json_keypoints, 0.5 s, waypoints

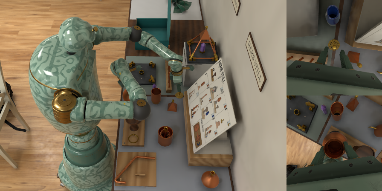R 305 92 186, 23 19 -96, 65 -76 0, 59. L 585 209 78, 18 -1 -98, -8 -100 0, 38. Base. Camera 402 -1010 1400, -2 65 -76, 100 2 -1
{"right": {"points": [277.6, 68.9, 300.1, 279.5, 121.7, 185.5, 330.3, 61.8, 185.6]}, "left": {"points": [563.9, 210.5, 195.8, 582.5, 179.8, 77.6, 587.3, 237.8, 77.6]}, "base": [0.0, 0.0, 0.000]}

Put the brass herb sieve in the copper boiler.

{"right": {"points": [293.5, 82.9, 295.3, 298.9, 132.1, 180.8, 343.2, 79.9, 180.9]}, "left": {"points": [570.1, 208.9, 159.7, 589.3, 178.9, 41.5, 594.1, 236.8, 41.9]}, "base": [-0.1, 0.0, 0.000]}
